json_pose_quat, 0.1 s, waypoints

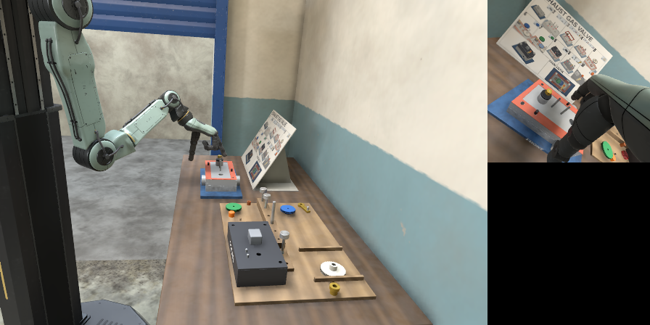R 335 427 930, 14 2 -99, 91 39 13, 81, tips 20 -12 148, 20 125 149, 8 53 89, -14 49 80. Base. Camera 748 -782 1343, -20 92 -32, 97 23 7
{"arm": {"position": [0.335, 0.427, 0.930], "rotation": [0.051, 0.549, 0.833, 0.046], "gripper": 0.081, "thumb": [0.020, -0.012, 0.148], "index": [0.020, 0.125, 0.149], "middle": [0.008, 0.053, 0.089], "ring": [-0.014, 0.049, 0.080]}, "base": [0.000, 0.000, 0.000]}

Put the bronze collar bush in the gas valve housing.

{"arm": {"rotation": [0.050, 0.554, 0.830, 0.046], "thumb": [0.019, -0.013, 0.148], "index": [0.019, 0.124, 0.149], "ring": [-0.013, 0.049, 0.079]}, "base": [0.000, 0.000, 0.001]}
